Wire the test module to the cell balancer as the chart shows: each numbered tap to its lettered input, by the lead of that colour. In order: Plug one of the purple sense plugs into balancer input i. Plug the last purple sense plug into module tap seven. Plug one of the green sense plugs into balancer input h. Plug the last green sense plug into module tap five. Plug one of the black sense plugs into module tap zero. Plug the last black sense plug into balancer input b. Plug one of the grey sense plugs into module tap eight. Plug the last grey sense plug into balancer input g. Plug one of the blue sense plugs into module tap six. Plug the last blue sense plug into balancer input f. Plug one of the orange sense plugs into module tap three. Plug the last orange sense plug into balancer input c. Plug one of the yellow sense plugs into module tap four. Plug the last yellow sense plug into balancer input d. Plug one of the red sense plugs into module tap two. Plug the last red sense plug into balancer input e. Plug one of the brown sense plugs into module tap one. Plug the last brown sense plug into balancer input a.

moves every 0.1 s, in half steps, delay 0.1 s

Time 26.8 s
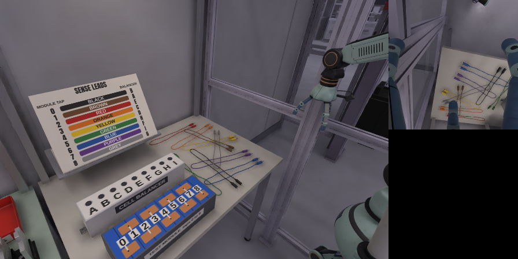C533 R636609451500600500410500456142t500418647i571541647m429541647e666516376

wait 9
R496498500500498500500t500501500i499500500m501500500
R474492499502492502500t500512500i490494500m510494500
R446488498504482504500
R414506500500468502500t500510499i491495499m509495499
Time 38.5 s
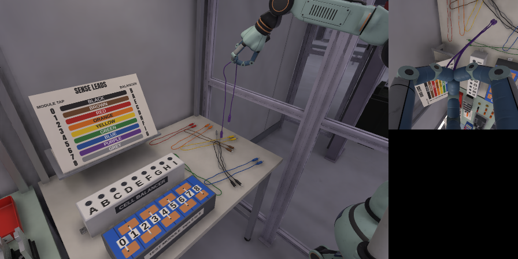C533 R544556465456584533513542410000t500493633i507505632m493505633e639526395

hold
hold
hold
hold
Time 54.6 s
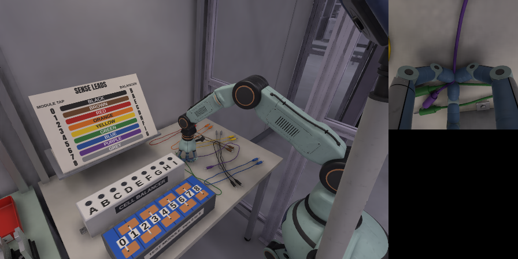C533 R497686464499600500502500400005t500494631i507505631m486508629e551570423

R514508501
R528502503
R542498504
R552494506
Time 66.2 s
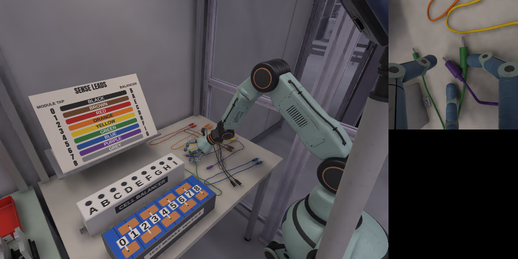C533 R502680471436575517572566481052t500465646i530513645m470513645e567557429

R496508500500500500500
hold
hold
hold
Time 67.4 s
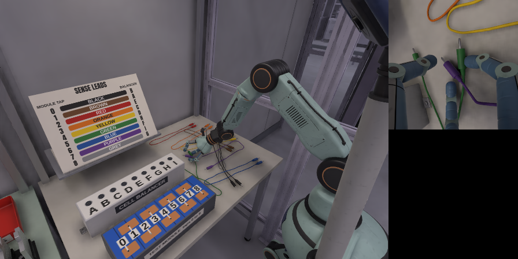C533 R501681471436575517572566481047t500465646i527512645m473511646e567557429

hold
hold
R498504500
hold
R498504500
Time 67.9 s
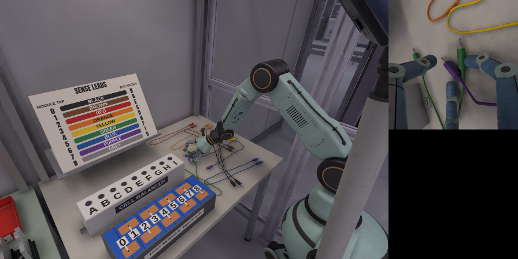C533 R501681471436575517572566481047t500465646i527512646m473512646e567557429

hold
hold
Ri496501501m504501501
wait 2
Ri499503501m501503501
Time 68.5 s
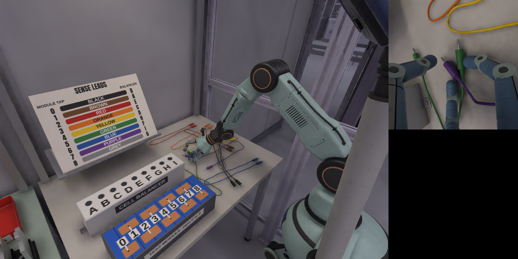C533 R501681471436575517572566481043t500465646i524511646m476511647e567557429

R500502502i501503501m499503501
hold
Ri502503502m498503502
hold
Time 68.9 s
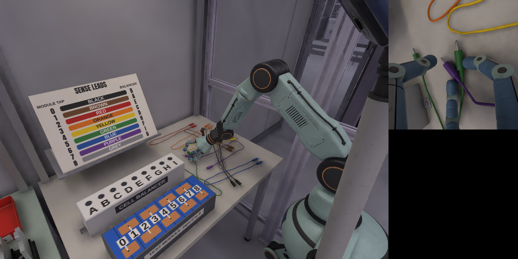C533 R501681472436575517572566481042t500464646i523511646m476511647e567557429

hold
hold
R500502500
R500500500
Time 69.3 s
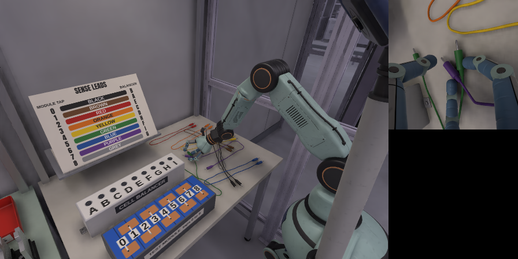C533 R501680472436575517572566481042t500464646i523511647m476511647e567557429

hold
hold
Ri500502501m500502501
Ri496500500m505500500
Rm504501500
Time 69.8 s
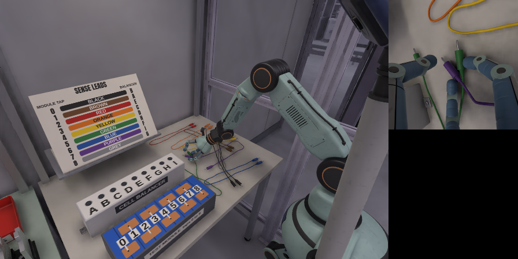C533 R501680472436575517572566481043t500464646i524511647m476511648e567557429

Ri497500500m503501500
Ri500501501m499502501
Ri502501501m498502501
Ri502502502m497502502
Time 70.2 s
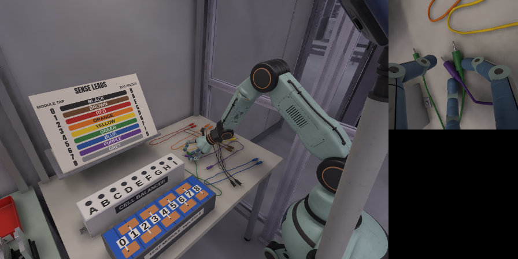C533 R501680472436575517572566481039t500464646i521511647m479511648e567557429

Ri503502502
hold
hold
hold
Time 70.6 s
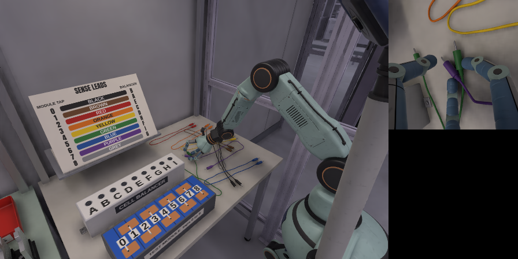C533 R501680472436575517572566481040t500464646i521511648m478511649e567557429

hold
hold
Ri494499498m506500498
Ri492500498m508500498
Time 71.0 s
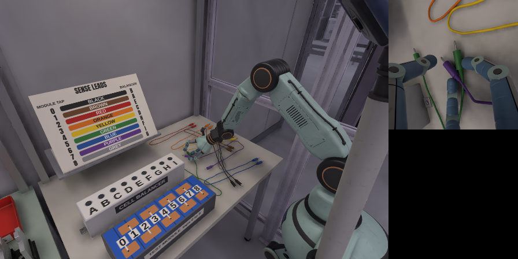C533 R501680472436575517572566481040t500464646i521511649m478511649e567557429

Ri492501498m508501498
Ri493500497m507500497
Ri495500498m505500498
Ri497498498m503499498
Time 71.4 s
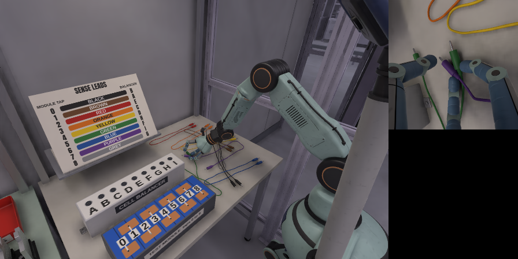C533 R501680472436575517572566481033t500464646i515511647m484511647e567557429

Ri502498500m498499500
Ri505498501m496499501
Ri504500501
hold
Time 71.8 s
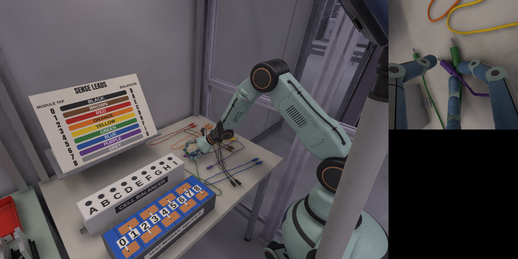C533 R501681472436575517572566481031t500464646i515509646m486509646e567557429

hold
hold
R518466495
R534436491
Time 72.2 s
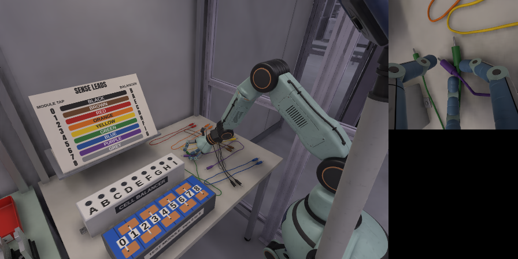C533 R501680472436575517572566481033t500465646i517509646m484509646e567557429

R528450493
R510484498
hold
hold
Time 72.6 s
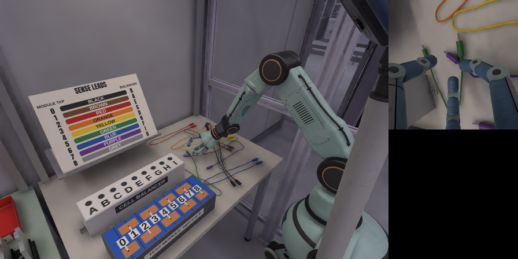C533 R506671470436575518572566481033t500465646i517509646m484509647e572549425

hold
R514478493502500500500
R530462491502494502500
R555466484504470506500
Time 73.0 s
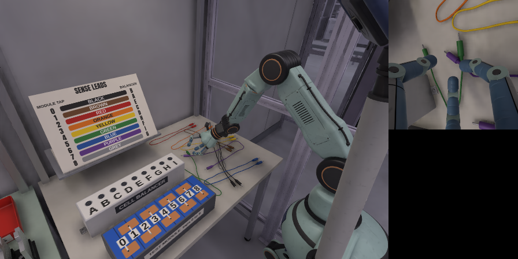C533 R507670470436575518572566481033t500465646i517509646m484509647e573548424

R577484479506444510500
R579500479505434512500
R567512479498434510500
R563522477496432510500
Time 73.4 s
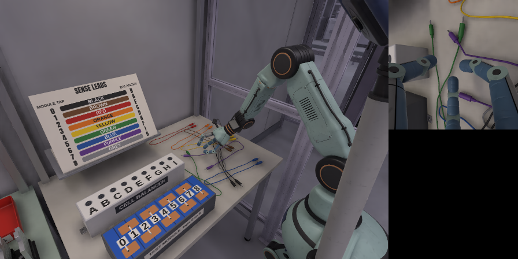C533 R521665465429570498570571508033t500464646i517509646m484509647e583545428

R561530477494432508500
R547538478490448504500
R529542481490468500500
R513530487494484500500
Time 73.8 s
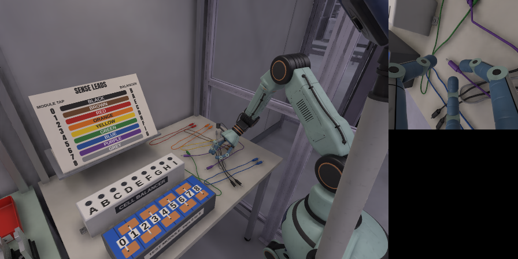C533 R533671459434565463556576534033t500464646i517509646m484509647e587555440

hold
hold
hold
R490502490
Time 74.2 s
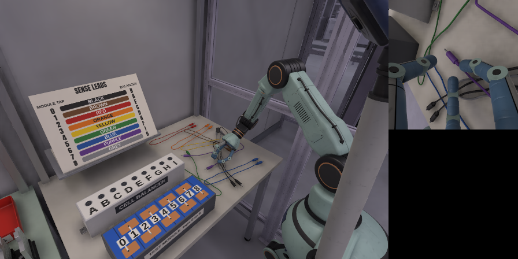C533 R535674457436564457553577536033t500465646i517509646m484509647e587559443

R477506481500498498500
R471516475
R469528473
R477532481
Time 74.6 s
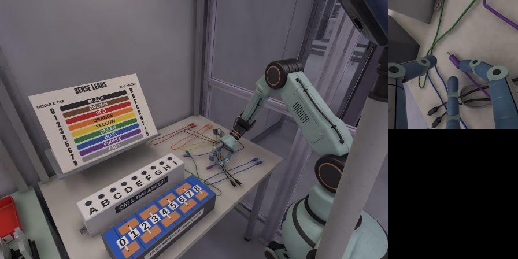C533 R531676454437565456553576537033t500465646i517509646m484509647e584560442

R488528491500498500500
R496516496
Ri500501501
Ri499504501m500504501
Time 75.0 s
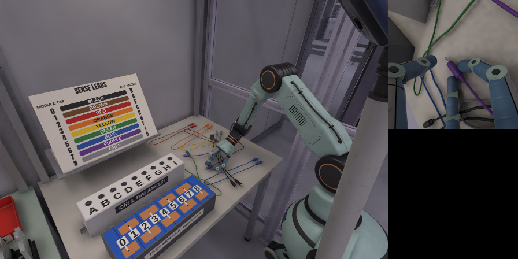C533 R528681451438565456553576537032t500465646i516507646m484507646e580563442

Ri499505501m499506502
Ri495502500m504502500
R500504500i493499497m507499497
hold
Ri498501499m503500499
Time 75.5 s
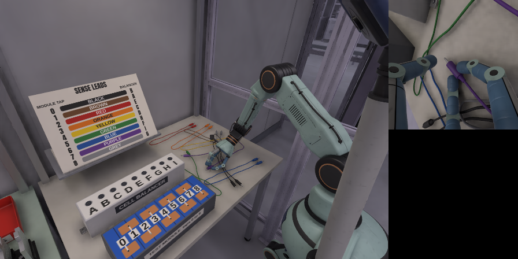C533 R527682451438565456553576537027t500465646i513507645m487507645e580563442

Ri499502500m502502500
hold
Rm501502500
hold
Ri500502501
Rm500502500
hold
Rm502501499
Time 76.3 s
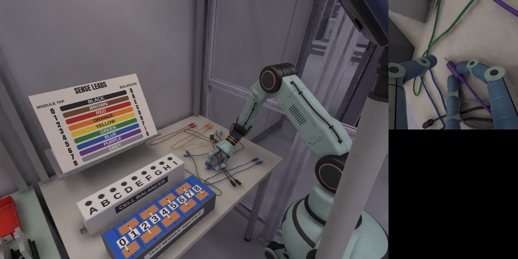C533 R527682451438565456553576537027t500465646i513507645m487507645e580564443

Rm504500499
Rm505500498
hold
R500500500
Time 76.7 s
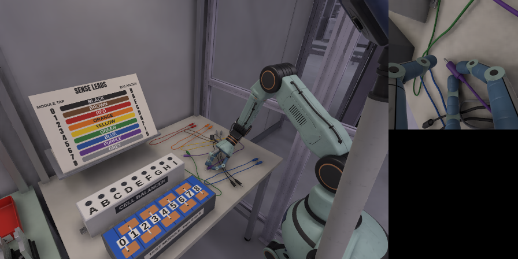C533 R528682451438565456553576537027t500465646i513506645m488507645e580564443

R500498500m505499498
Ri499502500
Ri498502499
Ri496501499
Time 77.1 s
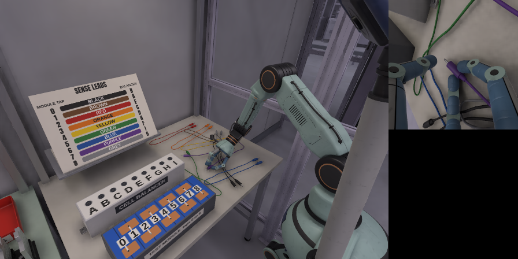C533 R528681451438565456553576537027t500465646i514507646m489507644e580563442

hold
Ri497499500m502498500
Ri494498497m505496497
hold
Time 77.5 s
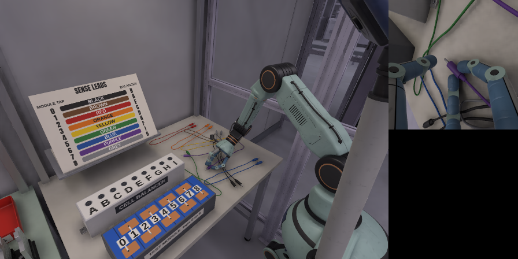C533 R528681451438565456553576537027t500465646i514507646m489506644e580563442

Rm506498497
Ri495499498m505501498
hold
hold
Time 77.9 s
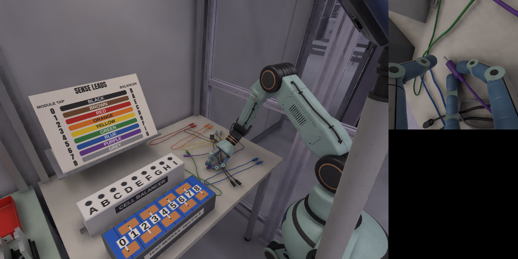C533 R528681451438565456553576537025t500465646i513506645m489504643e580563442

hold
hold
hold
R492474498502504502500
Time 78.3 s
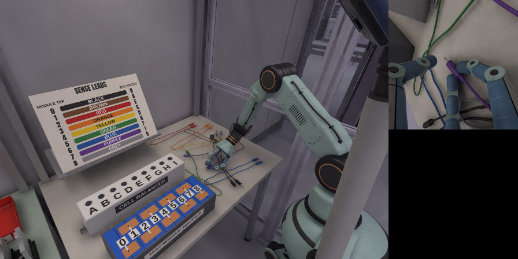C533 R528681451438565456553576537026t500465646i514507645m489505644e580563442

R484448495502512502500
R482450493494530500500
R484464493486548497500
R482472493484556495500
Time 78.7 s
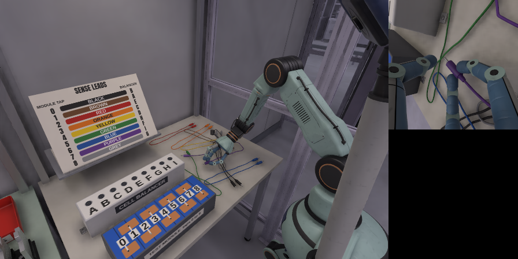C533 R524673450431564465558577526026t500465646i514507645m489505644e581556438

R482474491482556495500
R482474491482556495500
R480476493482556495500
R478478493482556495500
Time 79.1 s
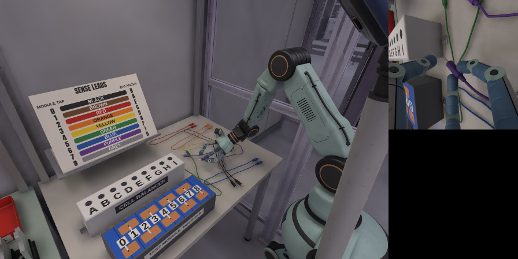C533 R520667449424564488565575488026t500465646i514507645m489505644e581547430

R478478491482556495500
R478478491480556497500
R478478491480556499500
R478480493478556499500
